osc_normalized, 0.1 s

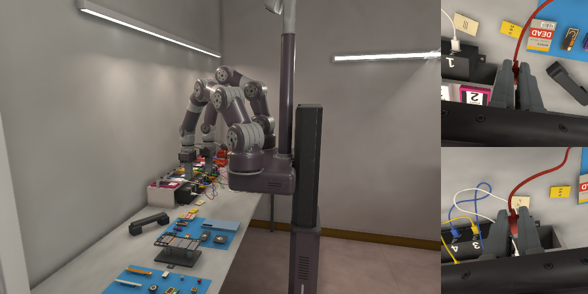R 343 -241 996, 0 0 -100, 1 100 0, 14. L 403 -116 997, 0 -1 -100, 1 100 -1, 10. Base. Camera -132 1116 1408, 28 -94 -20, -96 -29 -1

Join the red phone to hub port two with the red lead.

[0.000, 0.000, 0.000, 0.000, 0.000, 0.000, 1.00, 0.000, 0.000, 0.000, 0.000, 0.000, 0.000, 0.99, -0.006, -0.119, -0.002]
